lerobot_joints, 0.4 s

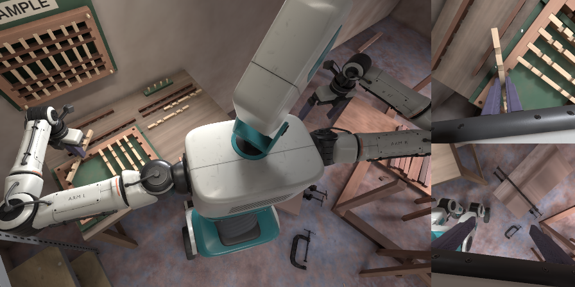R joints 46 117 -22 138 -57 93 -146, 225 -370 1039, 0 0 -100, 0 -100 0, 128. L joints 94 97 -99 100 88 -85 -17, 334 555 875, 0 1 -100, -35 -94 -1, 11. Torso joints 338. Base. Camera -162 194 1729, 45 -19 -87, -24 -97 9
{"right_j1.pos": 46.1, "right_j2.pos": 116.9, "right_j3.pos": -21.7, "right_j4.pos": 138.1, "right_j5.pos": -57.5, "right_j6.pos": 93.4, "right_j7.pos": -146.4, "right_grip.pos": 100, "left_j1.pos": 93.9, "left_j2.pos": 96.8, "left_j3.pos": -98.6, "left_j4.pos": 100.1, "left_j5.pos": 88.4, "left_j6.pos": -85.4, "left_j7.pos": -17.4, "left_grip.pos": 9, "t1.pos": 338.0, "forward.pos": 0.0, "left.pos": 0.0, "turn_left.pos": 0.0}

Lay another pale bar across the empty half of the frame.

{"right_j1.pos": 46.2, "right_j2.pos": 116.9, "right_j3.pos": -21.9, "right_j4.pos": 138.2, "right_j5.pos": -57.5, "right_j6.pos": 93.4, "right_j7.pos": -146.4, "right_grip.pos": 100, "left_j1.pos": 98.9, "left_j2.pos": 104.8, "left_j3.pos": -102.1, "left_j4.pos": 109.1, "left_j5.pos": 86.5, "left_j6.pos": -87.1, "left_j7.pos": 0.5, "left_grip.pos": 0, "t1.pos": 338.1, "forward.pos": 0.0, "left.pos": 0.0, "turn_left.pos": 0.0}
